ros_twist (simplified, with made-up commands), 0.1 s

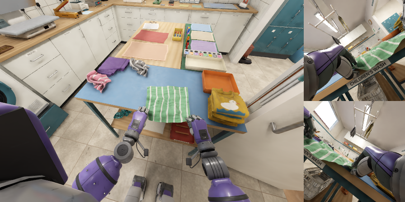R 394 -121 14, 73 23 -64, 61 20 77, 0, tips 14 38 125, 22 49 125, 4 49 126, -13 47 122. L 384 104 7, 74 -6 -67, -66 6 -74, 19, tips 15 -29 124, 21 -64 125, 4 -62 125, -13 -60 122. Base. Camera 121 16 500, 58 13 -80, 21 -98 0

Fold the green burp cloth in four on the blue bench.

right_twist: {linear: {x: 0.000, y: 0.000, z: 0.000}, angular: {x: 0.00, y: 0.00, z: 0.00}}
right_gripper: {position: 0.000}
right_thumb: {thumb_x: 0.000, thumb_y: 0.000, thumb_z: 0.000}
right_index: {index_x: 0.000, index_y: 0.000, index_z: 0.000}
right_middle: {middle_x: 0.000, middle_y: 0.000, middle_z: 0.000}
right_ring: {ring_x: 0.000, ring_y: 0.000, ring_z: 0.000}
left_twist: {linear: {x: -0.002, y: -0.011, z: 0.007}, angular: {x: 0.00, y: 0.00, z: 0.00}}
left_gripper: {position: 0.011}
left_thumb: {thumb_x: 0.000, thumb_y: -0.012, thumb_z: 0.000}
left_index: {index_x: 0.000, index_y: 0.023, index_z: 0.000}
left_middle: {middle_x: 0.000, middle_y: 0.016, middle_z: 0.000}
left_ring: {ring_x: 0.000, ring_y: 0.010, ring_z: -0.003}
cmd_vel: {linear: {x: 0.000, y: 0.000}, angular: {z: 0.00}}
